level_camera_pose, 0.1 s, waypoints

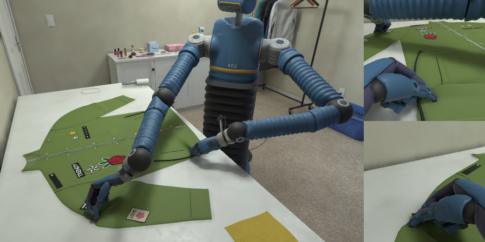R -287 670 612, -20 70 -68, -96 1 29, 0, tips 19 34 145, 16 50 138, 7 37 67, -10 36 58. L 72 668 1006, -38 74 56, 84 1 55, 0, tips 18 -43 144, 14 -59 141, 6 -37 68, -9 -36 58. Camera 682, 0 45 89, 100 -1 0
R428667403480570432404501529000t500500500i500500500m500500500r500500500 L518667502462574556584501555000t500500500i500500500m500500500r500500500

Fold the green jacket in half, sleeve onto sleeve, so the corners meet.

R428669403480570432404499528000t500544488i505468482m500500499 L518668502463574556584501555000t502461488i508545476m500500498
